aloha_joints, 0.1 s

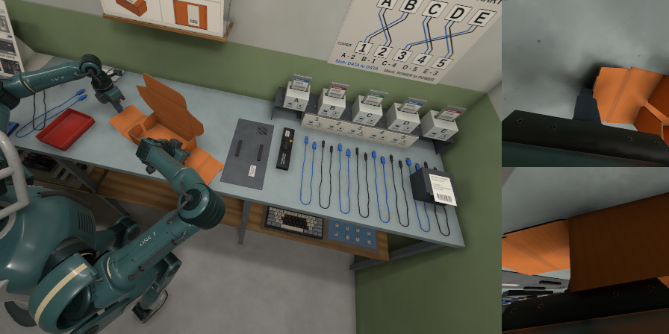R joints 114 22 -114 111 -113 67 -86, 506 -42 23, 61 3 -79, -5 100 0, 3. L joints 95 59 -87 91 -81 93 -144, 489 313 22, 1 -14 -99, 5 -99 14, 0. Torso joints 247. Base. Camera 210 -493 779, 46 25 -86, 59 -81 8
[1.659, 1.031, -1.517, 1.592, -1.409, 1.615, -2.516, 0.00, 1.996, 0.380, -1.981, 1.943, -1.973, 1.174, -1.494, 0.02, 0.247, 0.000, 0.000, 0.000]

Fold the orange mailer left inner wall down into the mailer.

[1.650, 1.042, -1.470, 1.566, -1.313, 1.594, -2.550, 0.00, 1.982, 0.377, -1.994, 1.944, -1.996, 1.165, -1.479, 0.00, 0.246, 0.000, 0.000, 0.000]
